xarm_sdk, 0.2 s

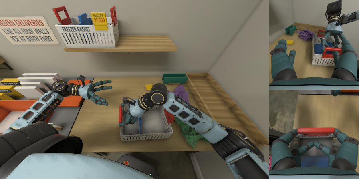R 299 150 137, -27 60 -75, 91 41 -1, 83, tips 19 -45 130, 19 54 130, -19 6 124, -19 -6 124. L 363 269 203, 36 -92 -14, -92 -38 13, 112, tips 19 77 126, 19 -77 126, -19 -63 132, -19 63 131. Base. Head 20 48. Camera 126 29 570, 62 23 -75, 35 -94 0
right.set_servo_cartesian([298.8, 150.3, 137.3, -179.2, -41.0, 113.5])
right.set_gripper_position(629)
right.move_thumb(18.8, -45.2, 129.9)
right.move_index(18.6, 53.7, 129.9)
right.move_middle(-18.6, 5.5, 123.8)
right.move_ring(-18.6, -5.8, 124.1)
left.set_servo_cartesian([363.0, 269.2, 203.2, 138.0, -78.9, -26.3])
left.set_gripper_position(850)
left.move_thumb(18.5, 77.3, 126.0)
left.move_index(18.6, -77.4, 126.0)
left.move_middle(-18.6, -63.0, 131.6)
left.move_ring(-18.6, 63.3, 131.4)
base.move(0.0, 0.0, 0.0)
head.move(20.3, 48.1)

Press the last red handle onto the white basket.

right.set_servo_cartesian([298.7, 150.9, 132.8, -179.0, -41.1, 113.3])
right.set_gripper_position(527)
right.move_thumb(18.8, -40.7, 129.9)
right.move_index(18.6, 46.2, 130.4)
right.move_middle(-18.6, 4.5, 123.3)
right.move_ring(-18.6, -4.8, 123.6)
left.set_servo_cartesian([362.9, 269.2, 203.0, 138.1, -78.9, -26.4])
left.move_thumb(18.5, 77.4, 125.9)
left.move_index(18.6, -77.2, 125.3)
left.move_middle(-18.6, -63.1, 131.6)
left.move_ring(-18.6, 63.2, 132.1)
head.move(20.4, 48.2)
